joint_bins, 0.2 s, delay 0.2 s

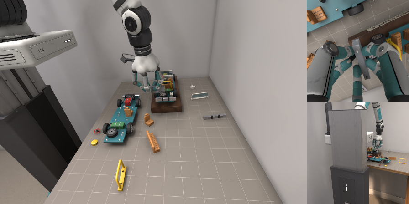R joints 8 38 116 20 26 -36, 526 -24 133, 4 15 -99, 98 17 6, 29, tips 0 -23 146, 22 -7 146, 14 19 146, -14 17 146, -19 -6 144. Torso joints 806. Base. Camera 571 -560 406, -6 84 -55, 99 0 -11

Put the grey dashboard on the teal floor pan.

129 125 151 142 108 108 23 128 128 128 128 128 128 128 128 128 128 128 128 128 128 128 128 128 128 128
